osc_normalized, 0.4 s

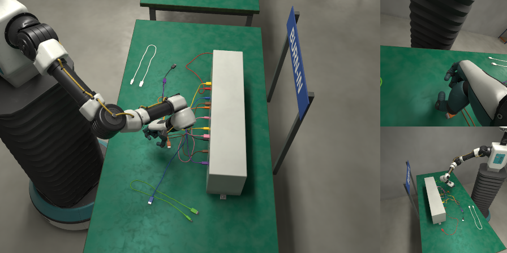R 176 -493 61, -30 0 -96, -5 100 1, 17, tips 17 25 107, 17 69 108, 7 44 74, -10 40 66, -21 39 59. Base. Camera -389 -1089 1344, 46 34 -82, 62 -78 3

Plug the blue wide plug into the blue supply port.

[-0.017, -0.015, -0.003, -0.005, 0.009, 0.027, 0.65, 0.000, 0.000, 0.000, 0.000, 0.000, 0.000, 0.000, 0.000, 0.000, 0.000, 0.000, 0.000, 0.000, 0.000, 0.000, 0.000, 0.000, 0.000]
